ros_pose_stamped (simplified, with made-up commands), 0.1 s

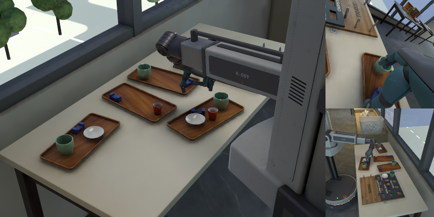R 572 4 915, 0 0 -100, -35 -94 0, 85, tips 15 -2 122, 24 97 121, 6 98 123, -9 32 79, -18 32 70. Base. Camera -565 811 1755, 72 -42 -56, -51 -86 -2
pose: {position: {x: 0.5715, y: 0.0045, z: 0.9152}, orientation: {x: 0.984, y: -0.178, z: -0.001, w: 0.001}}
gripper: {position: 0.0849}
thumb: {thumb_x: 0.0148, thumb_y: -0.0025, thumb_z: 0.1220}
index: {index_x: 0.0237, index_y: 0.0971, index_z: 0.1211}
middle: {middle_x: 0.0061, middle_y: 0.0979, middle_z: 0.1229}
ring: {ring_x: -0.0086, ring_y: 0.0316, ring_z: 0.0786}
little: {little_x: -0.0181, little_y: 0.0323, little_z: 0.0702}
base: {forward: 0.0000, left: 0.0000, turn_left: 0.000}

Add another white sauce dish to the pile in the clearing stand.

pose: {position: {x: 0.5716, y: 0.0083, z: 0.9173}, orientation: {x: 0.984, y: -0.178, z: -0.001, w: 0.001}}
gripper: {position: 0.0862}
thumb: {thumb_x: 0.0148, thumb_y: -0.0030, thumb_z: 0.1219}
index: {index_x: 0.0236, index_y: 0.0975, index_z: 0.1211}
middle: {middle_x: 0.0060, middle_y: 0.0983, middle_z: 0.1228}
ring: {ring_x: -0.0086, ring_y: 0.0315, ring_z: 0.0782}
little: {little_x: -0.0175, little_y: 0.0320, little_z: 0.0709}
base: {forward: 0.0001, left: 0.0002, turn_left: 0.000}
